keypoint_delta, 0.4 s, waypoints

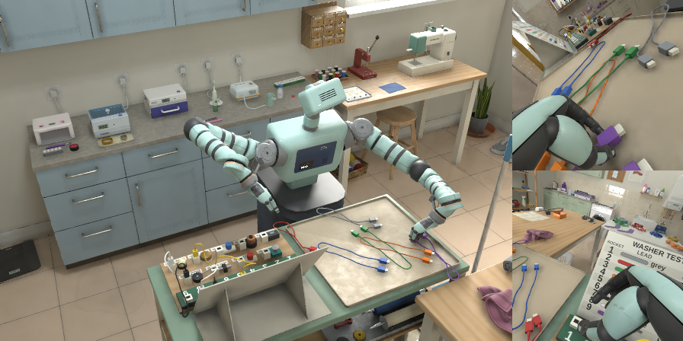R 38 1075 1400, 46 86 20, 39 0 -92, 16, tips 12 20 104, 13 59 105, 6 36 62. L 581 1303 1481, -8 98 17, 89 -1 46, 6, tips 13 -25 104, 13 -52 105, 5 -36 62. Base. Camera 1320, -1 55 84, 100 2 0

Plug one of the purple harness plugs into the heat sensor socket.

R500500500498500505501500496t500500500i499501500m500501499 L500496500495501497506501503t501487496i502512496m500500496 B500500500
